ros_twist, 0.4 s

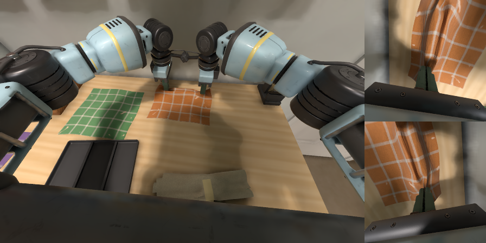R 642 -45 52, 8 -1 -100, 100 -5 8, 2. L 652 115 53, 7 -1 -100, -100 5 -7, 2. Base. Head 5 55. Camera 207 6 431, 57 5 -82, 9 -100 0

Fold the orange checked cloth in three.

right_twist: {linear: {x: -0.044, y: 0.003, z: 0.033}, angular: {x: -0.01, y: -0.18, z: 0.01}}
right_gripper: {position: 0.000}
left_twist: {linear: {x: -0.041, y: 0.000, z: 0.034}, angular: {x: -0.02, y: -0.17, z: -0.01}}
left_gripper: {position: 0.000}
cmd_vel: {linear: {x: 0.000, y: 0.000}, angular: {z: 0.000}}
head: {pan: 0.00, tilt: 0.00}
